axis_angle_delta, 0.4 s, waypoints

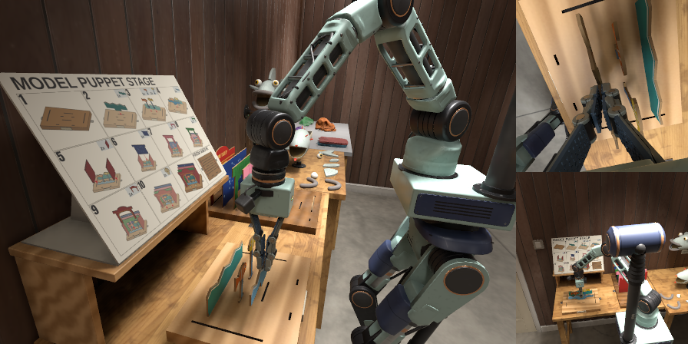R 410 375 78, 0 -1 -100, 100 -1 0, 3. Base. Camera 302 857 448, 25 -91 -33, -96 -27 3

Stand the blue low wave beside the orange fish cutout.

position: 0.2 0.4 -1.4; rotation: 0.84 -0.53 0.07 0.6; gripper: 0.0
base: 0.0 0.0 0.0
